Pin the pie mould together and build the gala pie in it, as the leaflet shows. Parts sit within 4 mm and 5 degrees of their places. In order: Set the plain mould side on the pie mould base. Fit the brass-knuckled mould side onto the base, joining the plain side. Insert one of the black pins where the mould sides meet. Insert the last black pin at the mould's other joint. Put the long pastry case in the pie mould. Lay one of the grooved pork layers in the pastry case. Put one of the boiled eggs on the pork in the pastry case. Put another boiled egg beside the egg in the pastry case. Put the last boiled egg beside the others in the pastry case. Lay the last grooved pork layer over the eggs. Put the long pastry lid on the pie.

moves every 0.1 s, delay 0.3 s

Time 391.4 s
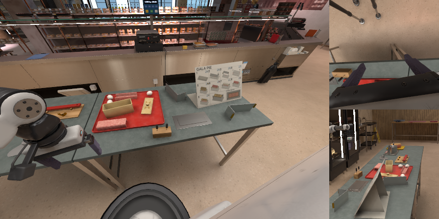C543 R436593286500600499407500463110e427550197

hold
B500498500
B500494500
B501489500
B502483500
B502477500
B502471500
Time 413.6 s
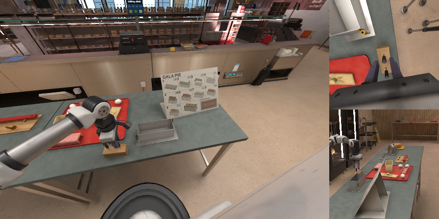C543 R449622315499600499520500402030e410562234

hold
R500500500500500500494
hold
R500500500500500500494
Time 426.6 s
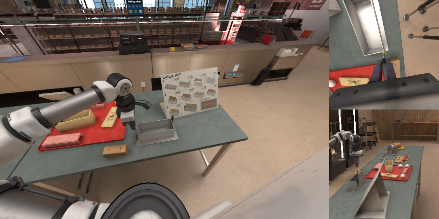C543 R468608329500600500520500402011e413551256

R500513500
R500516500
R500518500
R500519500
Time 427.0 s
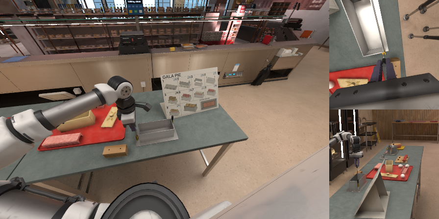C543 R468611329500600500520500402011e413553257

R500519500
R500516500
R499512500
R500507500
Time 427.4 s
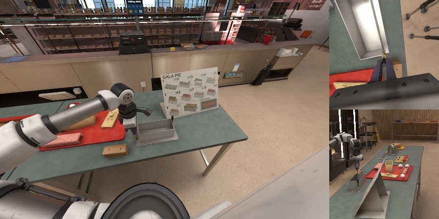C543 R468618329501600500520500402011e412556257

R500505500
R500503500
hold
hold
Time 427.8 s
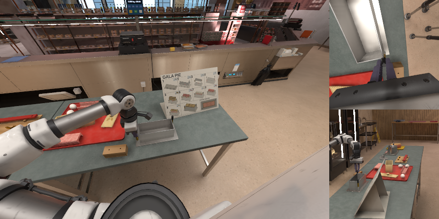C543 R468623329501600500520500402011e412558258

R500500500500500500514
hold
hold
hold
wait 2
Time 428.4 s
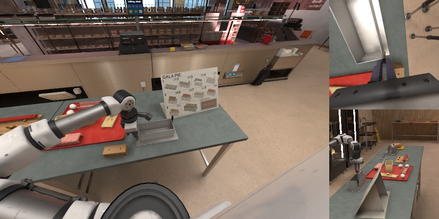C543 R468624329501600500520500402011e412559258

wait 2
R500487500
R498477500
R485478505500498500500
R471487510499496501500
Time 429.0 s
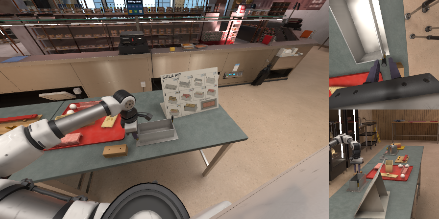C543 R468624329501600500520500402025e412559258

R468495512499496501500
R474500509500497500500
R486502505
R495501502
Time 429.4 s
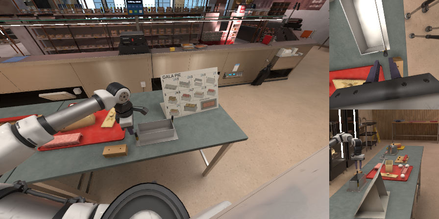C543 R463616331500600500522500403025e412556256

R500500500500500501500
R500500500
hold
B503504500
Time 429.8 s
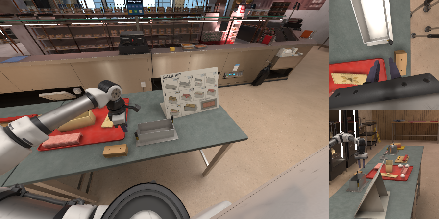C543 R456616334500600500525500403025e412557254

B508510500
B513517500
B518524501
B523530501
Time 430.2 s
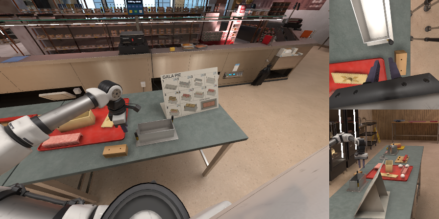C543 R456616334500600500525500403025e411556254

B528535501
B531538500
B533541501
B534542501
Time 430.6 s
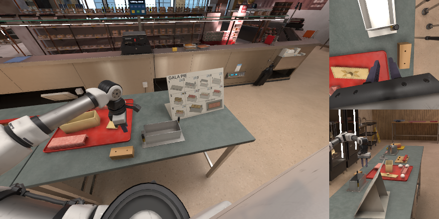C543 R456616334499600500525500403025e411556255

B534543501
B533541500
B530539501
B528535501
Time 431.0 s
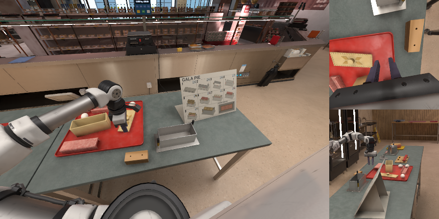C543 R456616334500600500525500403025e412556254

B524531501
B520525500
B515519500
B510512500
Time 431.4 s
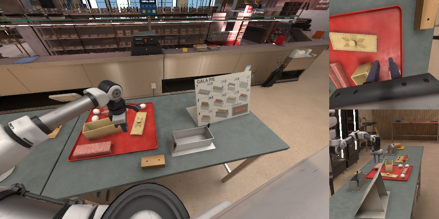C543 R456616334500600500525500403025e412556254

hold
hold
hold
hold
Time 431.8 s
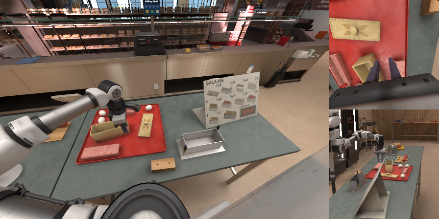C543 R456616334500600500525500403025e412556254

hold
R490502504500499500500
R479503509500498500500
R466504514500496500500
